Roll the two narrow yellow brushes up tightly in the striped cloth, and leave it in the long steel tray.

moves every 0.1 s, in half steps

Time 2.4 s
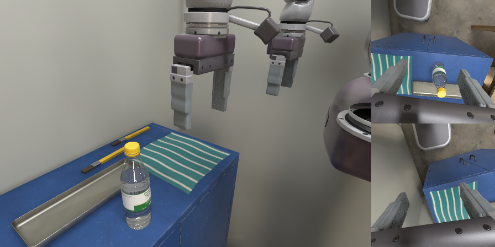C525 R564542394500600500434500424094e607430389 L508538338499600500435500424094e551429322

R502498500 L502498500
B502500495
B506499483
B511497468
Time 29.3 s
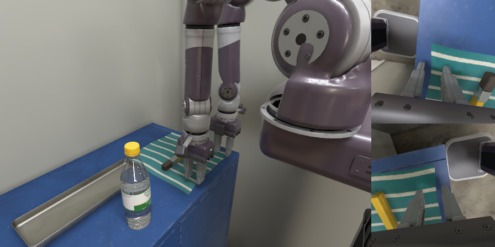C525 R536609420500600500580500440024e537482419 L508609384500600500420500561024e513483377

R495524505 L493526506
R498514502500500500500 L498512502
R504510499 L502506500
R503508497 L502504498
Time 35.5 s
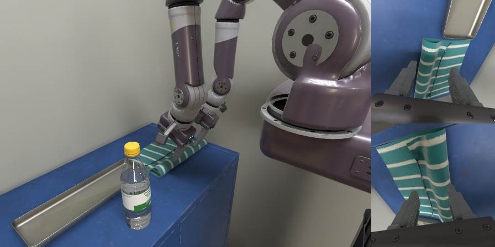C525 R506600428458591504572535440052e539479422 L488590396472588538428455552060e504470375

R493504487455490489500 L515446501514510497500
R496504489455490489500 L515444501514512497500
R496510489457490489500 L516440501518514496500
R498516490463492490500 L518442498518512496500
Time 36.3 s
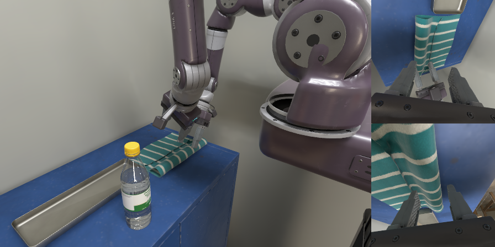C525 R504603424470587460580500440052e537486437 L493573396481581556433448553060e504457364

R502518500 L510474500510506500500
R502534500 L520450500520514500500
R502534500 L524446499524516499500
R502528500 L524454497526516498500
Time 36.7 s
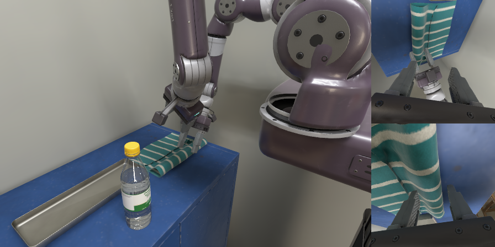C525 R504609424470587460580500440052e536492438 L496565396486574566437442551060e504453358

R502520500 L524464499524514499500
R502510500500500500484 L522472499524514499500
R502504500 L520478500522512499500
R500500500500500500492 L518484498521510502500
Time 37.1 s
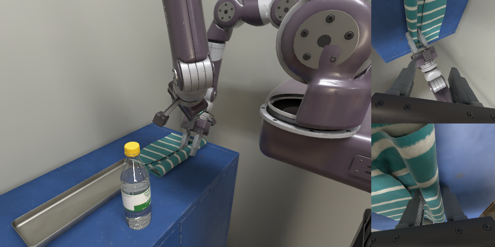C525 R504612424470587460580500440036e536495438 L501558396493561579441434547060e499455353

L516492499519510502500
L516496499516508501500
L510496500510504500500
hold
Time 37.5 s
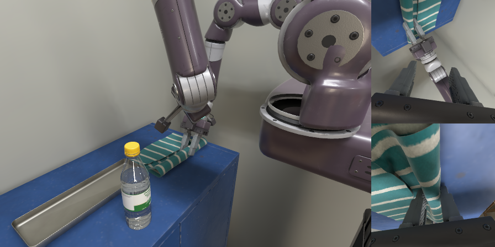C525 R504612424470587460580500440028e536495438 L503557396497552585444428542060e495460351

hold
R504498499500500500492
hold
hold
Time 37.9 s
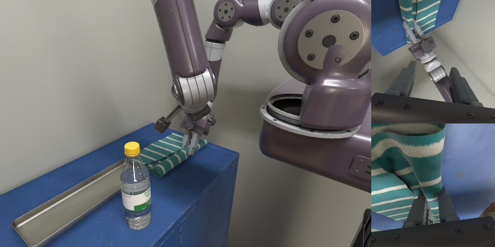C525 R504612424470587460580500440021e536495438 L503557396497552586444428542060e495460351

hold
R502500500500500500495
hold
hold
hold
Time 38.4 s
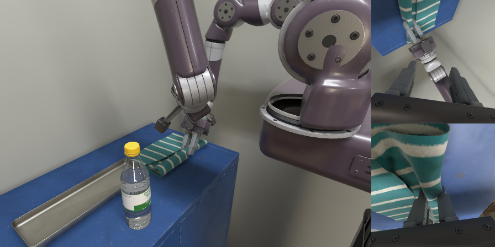C525 R504612424471587460580499440020e536495438 L503557396497552586444428542060e495460351

hold
hold
L504498499
hold
L504498499
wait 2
R502500498500502500490
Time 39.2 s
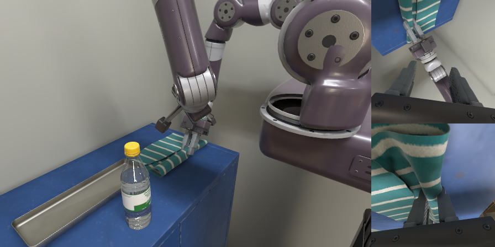C525 R504612424471587460580499440020e536495438 L504557396497552586444428542060e495460351

hold
R502498500500500502491
R502484500500500502491 L505500503501500504500
R502466498500500500491 L508502507503500505500
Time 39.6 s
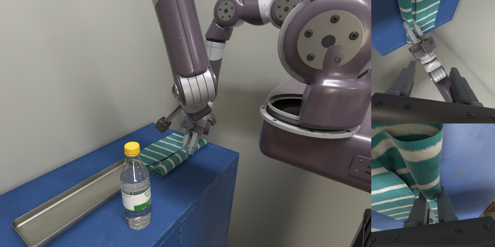C525 R504611424470587460580500439019e536493438 L504557396497552586445427542060e495460351

R503454497497500497500 L508504509505500505500
R505448497492500491500 L508504509505500505500
R503436495484500483500 L508502509503500505500
R503428493478498474500 L508502509504500507500
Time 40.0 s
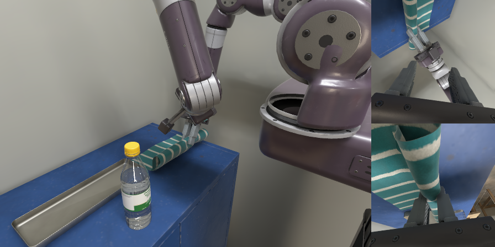C525 R504600423475586455579491439019e538484438 L505558398495549587448424539060e495463355

R507420494472498465500 L508502510506500507500
R511416494468500458500 L508502509505500505500
R514418491466500454500 L508504509503500505500
R516422490463498451500 L508504509504500507500
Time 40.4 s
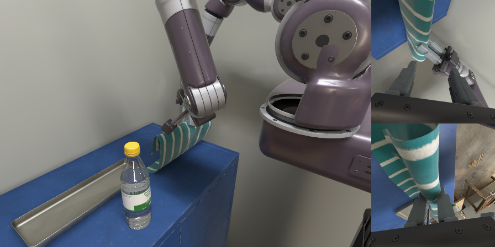C525 R506582422500578437571456445019e539479438 L506559400493545589452420537060e496467358

R516428490461498451500 L508502509505500505500
R518438488463500451500 L506502509505500505500
R518452488463500453500 L508502510505500505500
R518464488466500456500 L506504509506500509500
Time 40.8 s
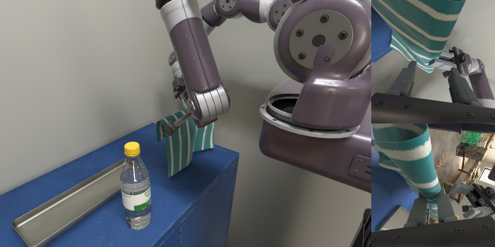C525 R509569420524554419548421462019e537490440 L507560403491542590455417534060e497471362

R518474488469500462500 L498510511518502525500
R515482486473500469500 L486516513532500542500
R512490489481500478500 L481516514540500553500
R510494492486500485500 L479510515542500554500
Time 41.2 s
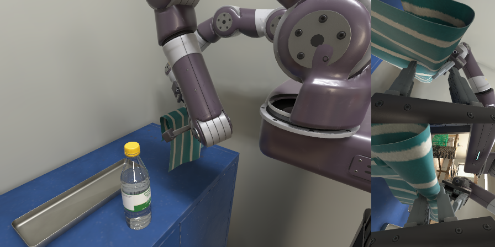C525 R512565418534531411528406478019e536502441 L505563406483519597481403515060e495489365

R510498492 L480502512540498551500
R509500494e500502500 L482496512537498547500e510576490
R507498496500500500500e498502500 L486492509532500542500e526554476
Re500502500 L489492506526500533460e534536470
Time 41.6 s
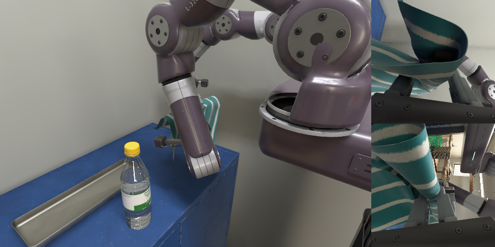C525 R513565417535527410525405481019e536503441 L500563409482485597516402488060e497506363

L495492503514500519460e526518480
L500494500504500507460
L500500500500500500490
L500500500500500500490
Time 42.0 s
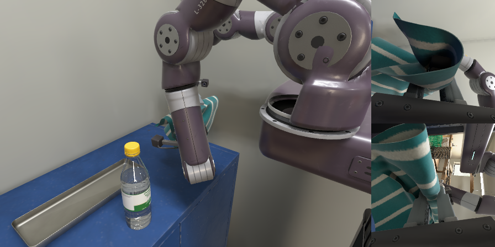C525 R513565417535527410524405481019e536503441 L500562410484477596525405481028e501509360

L502498500500498500490
R503498497498498500500 L502498500
L502500500500500500500
hold
